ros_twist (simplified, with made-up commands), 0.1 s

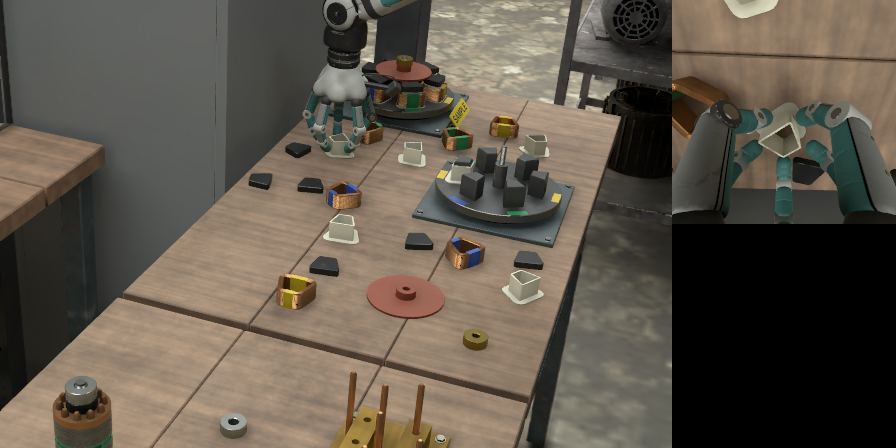R 767 -132 888, 0 0 -100, 79 61 0, 50, tips 0 -33 147, 32 -10 146, 20 27 146, -19 26 146, -31 -10 147. Base. Camera 219 1644 1707, 26 -84 -47, -94 -32 6

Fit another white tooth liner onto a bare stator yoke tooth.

twist: {linear: {x: 0.000, y: -0.002, z: -0.006}, angular: {x: 0.00, y: 0.00, z: 0.00}}
gripper: {position: 0.047}
thumb: {thumb_x: 0.000, thumb_y: 0.000, thumb_z: 0.000}
index: {index_x: 0.016, index_y: -0.017, index_z: 0.004}
middle: {middle_x: 0.010, middle_y: 0.007, middle_z: 0.005}
ring: {ring_x: -0.007, ring_y: 0.019, ring_z: 0.009}
little: {little_x: -0.017, little_y: -0.004, little_z: 0.007}
cmd_vel: {linear: {x: 0.000, y: 0.000}, angular: {z: 0.00}}
